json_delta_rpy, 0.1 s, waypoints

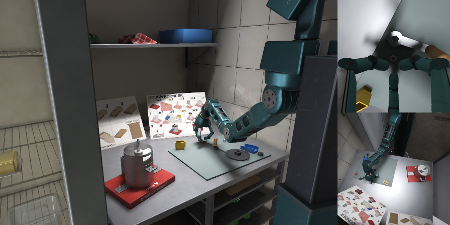R 667 8 42, -1 0 -100, -96 -29 1, 21, tips 0 -19 136, 16 9 137, -16 9 136. Base. Camera -501 546 601, 92 -26 -29, -27 -96 -1

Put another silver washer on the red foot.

{"arm": {"position": {"x": 0.4, "y": 1.0, "z": -3.6}, "rotation": {"roll": -0.1, "pitch": -0.4, "yaw": 0.0}, "thumb": {"thumb_x": 0.0, "thumb_y": 0.2, "thumb_z": 0.0}, "index": {"index_x": 0.0, "index_y": 0.4, "index_z": 0.2}, "middle": {"middle_x": 0.1, "middle_y": -0.3, "middle_z": -0.1}}, "base": {"forward": 0.6, "left": 0.0, "turn_left": 0.0}}
